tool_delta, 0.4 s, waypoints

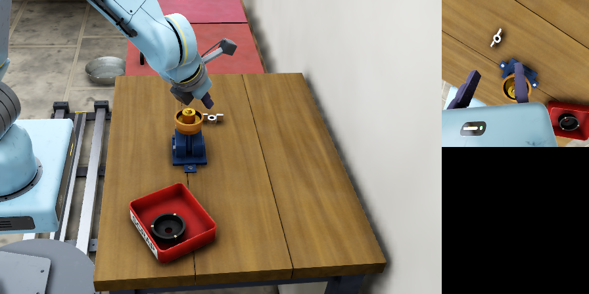R -6 552 806, 34 86 38, 74 1 -67, 64. Camera 666, 3 64 77, 100 -4 0

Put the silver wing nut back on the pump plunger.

R533484551518469458500
